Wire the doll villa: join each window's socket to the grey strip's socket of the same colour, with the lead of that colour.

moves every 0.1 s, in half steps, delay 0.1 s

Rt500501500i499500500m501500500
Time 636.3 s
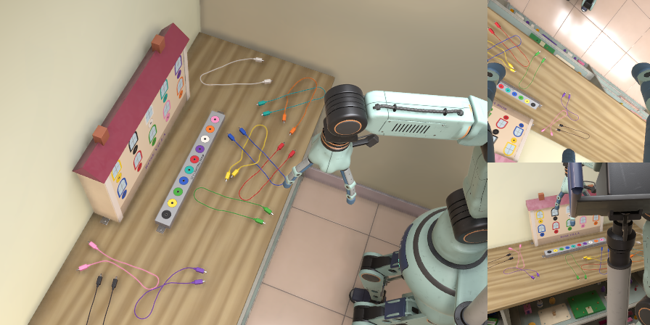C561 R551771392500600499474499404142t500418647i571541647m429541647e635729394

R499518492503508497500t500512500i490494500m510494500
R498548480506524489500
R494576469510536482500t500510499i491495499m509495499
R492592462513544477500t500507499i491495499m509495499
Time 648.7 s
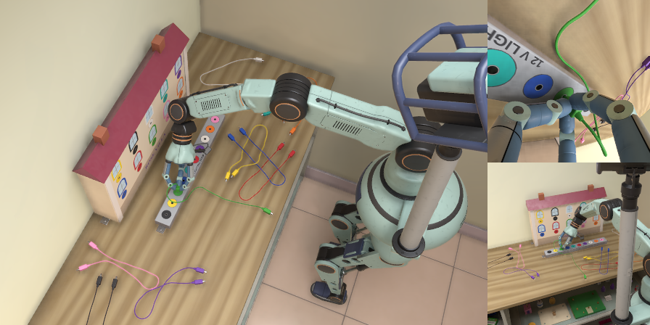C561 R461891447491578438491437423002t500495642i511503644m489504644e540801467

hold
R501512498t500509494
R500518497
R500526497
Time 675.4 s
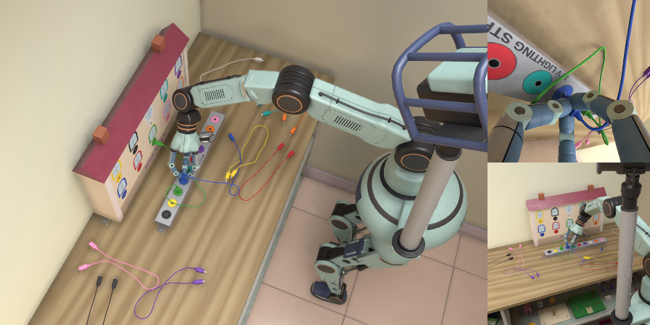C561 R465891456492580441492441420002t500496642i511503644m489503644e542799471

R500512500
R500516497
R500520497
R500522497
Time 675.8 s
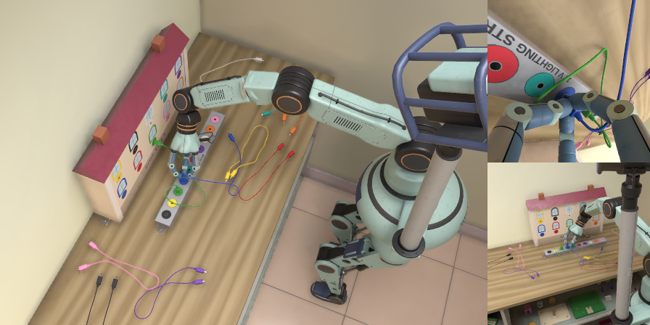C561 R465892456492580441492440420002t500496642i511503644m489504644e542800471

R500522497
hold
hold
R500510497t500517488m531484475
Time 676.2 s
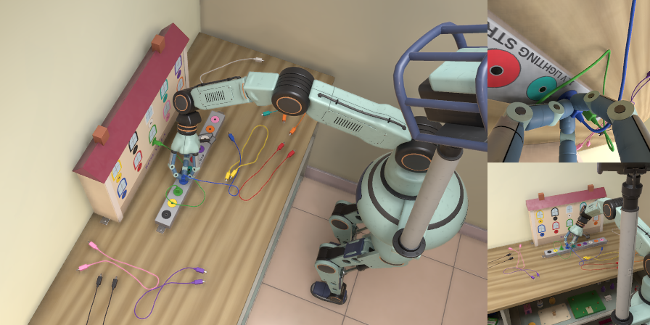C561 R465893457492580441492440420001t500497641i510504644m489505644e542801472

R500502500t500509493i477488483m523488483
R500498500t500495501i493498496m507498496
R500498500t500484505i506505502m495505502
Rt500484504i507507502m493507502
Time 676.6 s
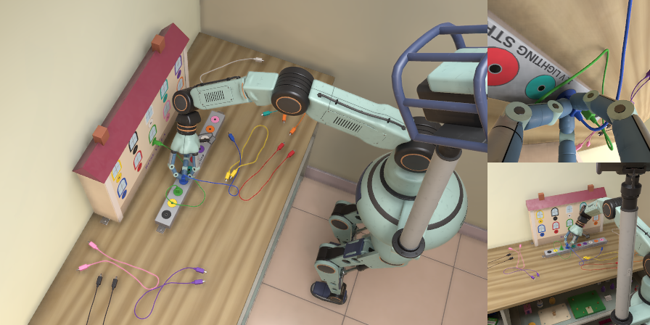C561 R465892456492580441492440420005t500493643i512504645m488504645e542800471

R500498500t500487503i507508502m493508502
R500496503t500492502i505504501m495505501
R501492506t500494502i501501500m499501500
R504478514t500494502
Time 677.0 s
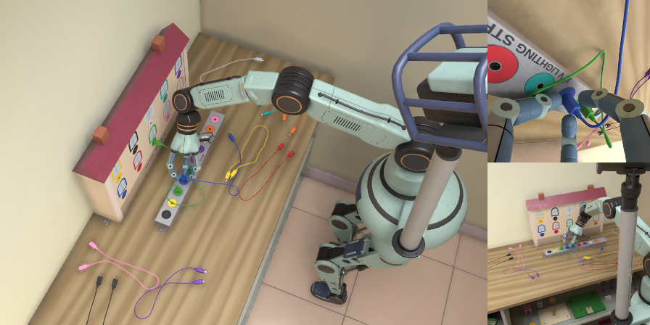C561 R465891457492580441491441420026t500481645i519511647m481512647e542799472

R508460519503498500500t500496502
R517440524510494503500t500501500
R527430524521490506500
R537422525534484509500t500503499
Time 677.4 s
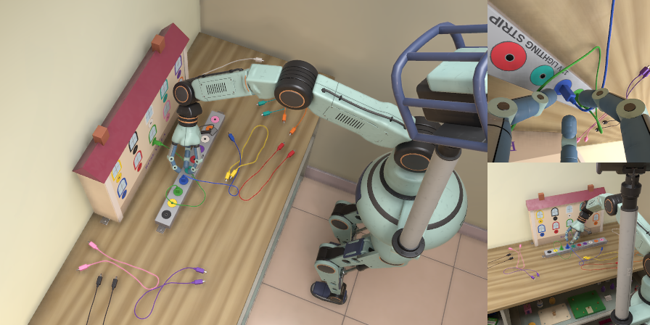C561 R467883461493582444494443418028t500477647i518511647m482511646e545792472

R545416527544478510500
R555416527548476511500
R565422528550476512500
R577436526548476514500
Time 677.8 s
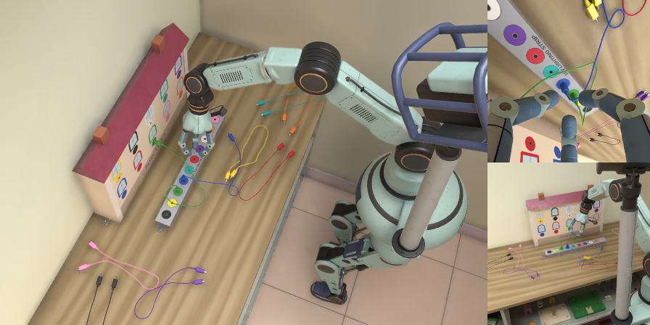C561 R476867467491594468510469405026t500479646i518511646m482511646e556767466

R582456526547478512500
R584486527545478511500
R582512526544480510500
R572532520539482509500
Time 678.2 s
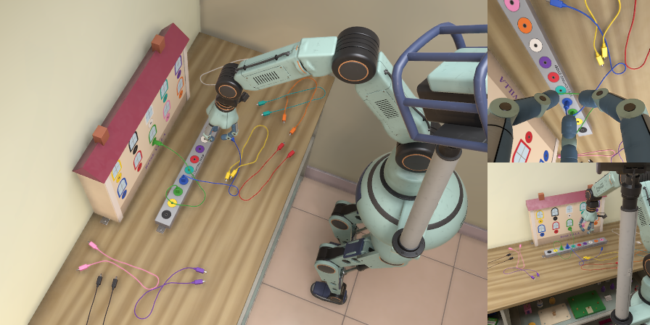C561 R496858475482598504529509405026t500479646i518511646m482511646e576744457

R557540516535482508500
R533528507522488505500
hold
R500502500
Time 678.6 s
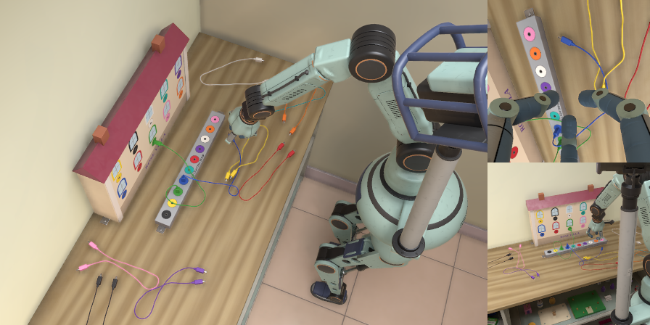C561 R505864478476595521537529412026t500479646i518511646m482511646e580742455

hold
hold
hold
R505522509513504490500
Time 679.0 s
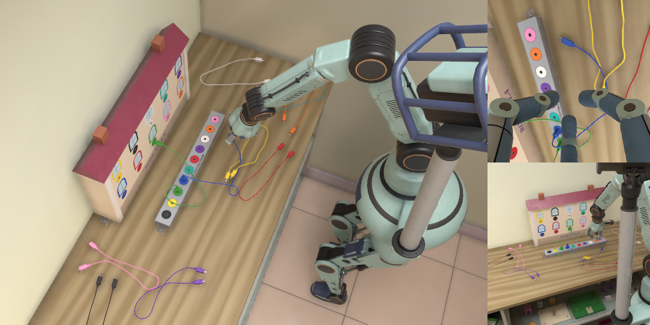C561 R505864478476595522537529412026t500479646i518511646m482511646e579742455

R508544519528506482500
R505558525537506484500
R507560529543502491500
R510558529540496502500
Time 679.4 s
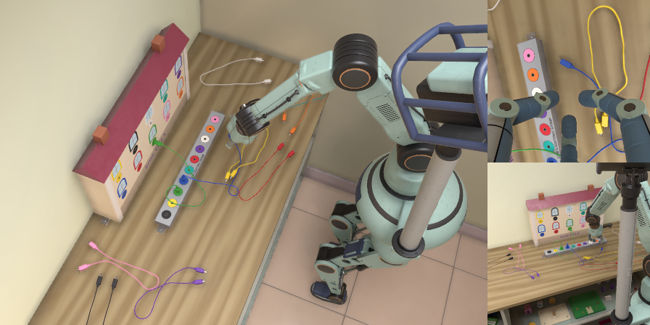C561 R507874483487590542537543418026t500479646i518511646m482511646e571748454

R508556525532492511500
R508550522523488516500
R508546519518486520500
R506542515510486519500
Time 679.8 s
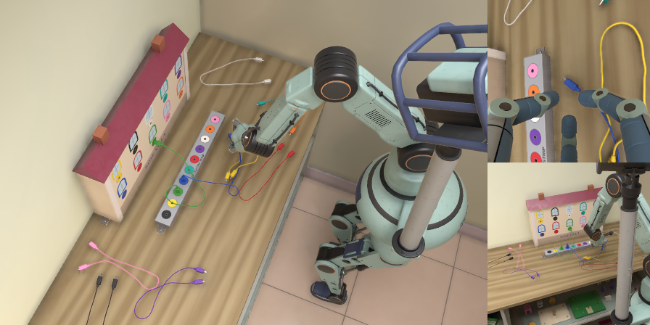C561 R509886490475576560537565434026t500479646i518511646m482511646e559759452

R503536513504488514500
R501522508
R500508503500498503500
hold
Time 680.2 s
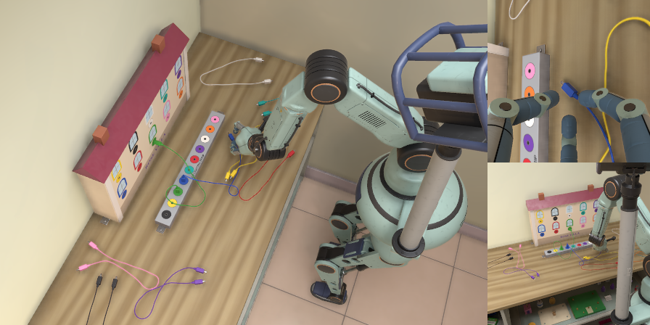C561 R509891492467573560536569437026t500479646i518511646m482511646e556763454

hold
R489510514
R478522526499500502500
R477530528
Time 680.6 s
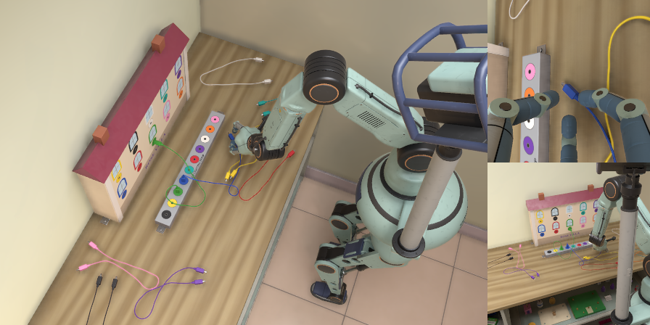C561 R507892494466573560536569437026t500479646i518511646m482511646e556764455

R485530521
R491524514
R495518509500502500500
R497512503
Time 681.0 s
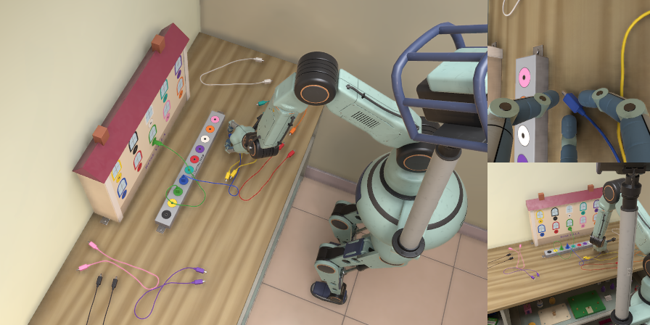C561 R504898498466573560535568436026t500479646i518511646m482511646e551770459

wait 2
Rm500501501
Rt500505500i495498501m504498501
R500502500i492496500m508496500
Rt500505500i496498500m504498500
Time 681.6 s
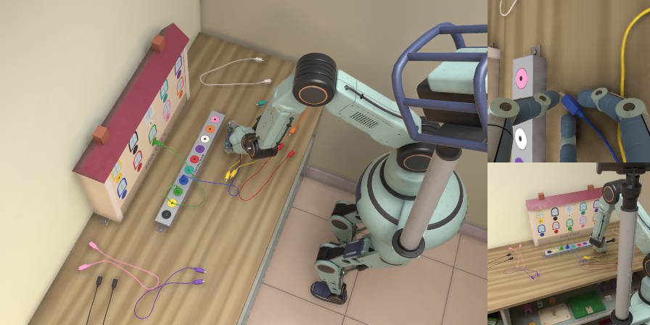C561 R504899498467573560535568436020t500482646i516509647m484509647e551771458

R499502502t500505500i495498500m505498500
R500502500t500505500i499500500m500501500
R500500500t500505497i491496495m509496495
R500498500t500511493i482491488m518491488
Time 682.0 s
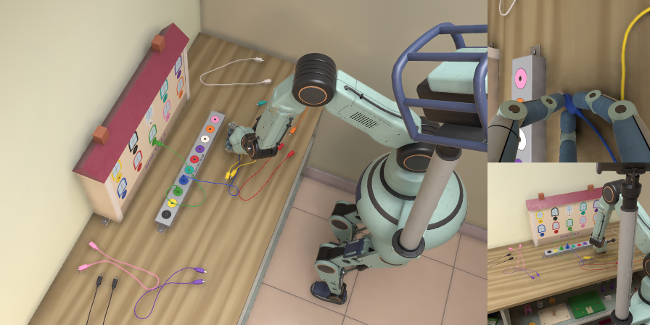C561 R504899498467573560535568436011t500488646i513506647m487506647e551771459

R500492500t500513491i477488484m523488484
R500484500t500513492i475489483m525488483
R500476500t500514491i472488480m528488480
R500474500t500515490i471488478m529488478
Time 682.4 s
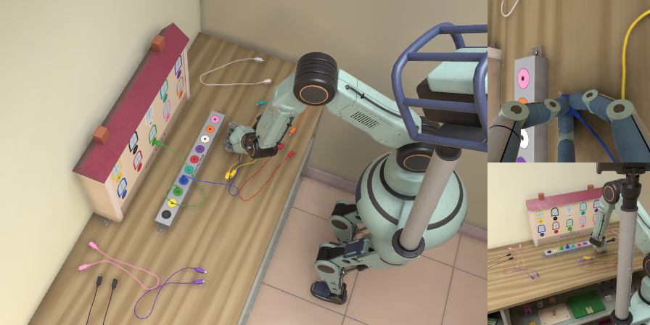C561 R504898498467573560535568436004t500493643i511502645m489502645e552770458

R500482500i471489479m529489479
Rt500514491
hold
hold
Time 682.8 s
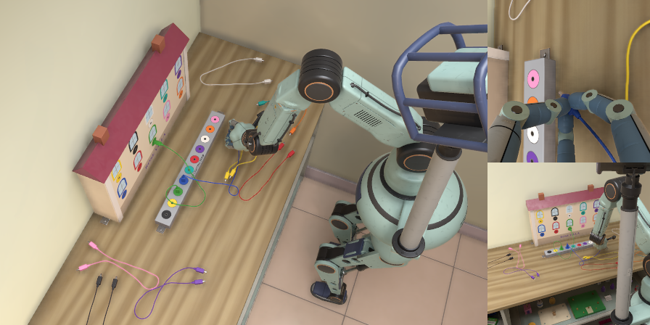C561 R504894498467573560535568436003t500494642i511502645m489502644e554767458

R493478486500496500500t500516489i468488475m532488475
R484454469502490501500i467487474m533487474
R473440444500486503500t500517488i467487473
R464440424500484503500
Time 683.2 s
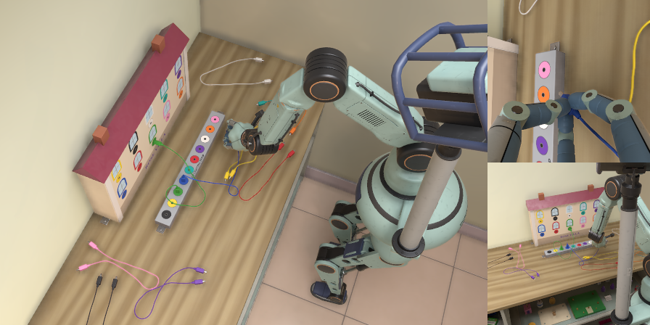C561 R502887493463572558538569438003t500494642i511502644m489502644e556763456

R457444413503484503500t500516489
R455450409503482503500i467488473m533488473
R454454408503482503500
R451454408503482503500
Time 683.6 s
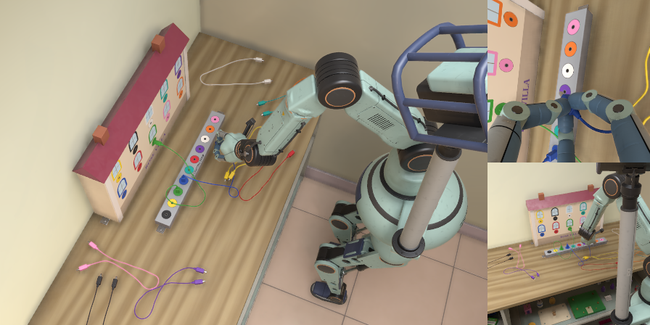C561 R491874472454570554545571446002t500494642i511502644m489502644e562755444

R449458407503484503500m534488473
R448462409500484503500
R447464407500482503500i466488473
R445464409502482504500
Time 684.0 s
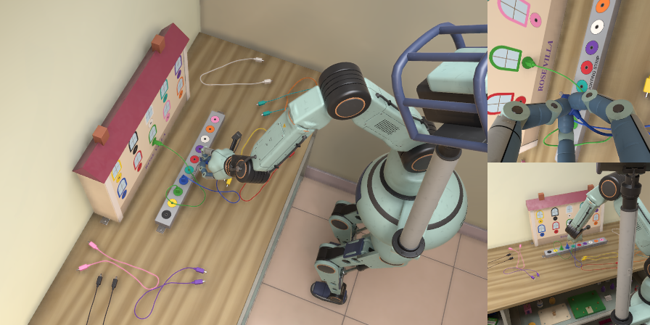C561 R480866451446569549550572453002t500494642i511502644m489502644e564754436

R443468409502482504500
R437472413503482503500t500515490
R430480415503482503500
R422488421502482504500i466488472
